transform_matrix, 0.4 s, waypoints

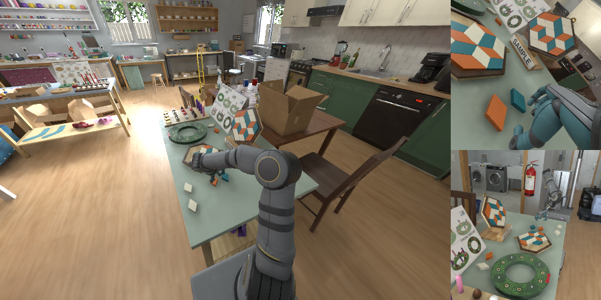R 501 -31 861, 0 1 -100, 43 -90 0, 27, tips 13 12 91, 13 67 92, 6 37 62. Base. Camera 19 126 1449, 72 -29 -63, -38 -93 0
matrix: 0.902 0.432 0.003 0.501 0.432 -0.902 0.007 -0.031 0.006 -0.005 -1.000 0.861; gripper: 0.027; thumb: 0.013 0.012 0.091; index: 0.013 0.067 0.092; middle: 0.006 0.037 0.062
base: 0.000 0.000 0.000

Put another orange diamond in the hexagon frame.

matrix: 0.930 0.367 -0.001 0.533 0.367 -0.930 0.002 -0.018 0.000 -0.002 -1.000 0.823; gripper: 0.029; thumb: 0.013 0.011 0.091
base: 0.000 0.000 0.001
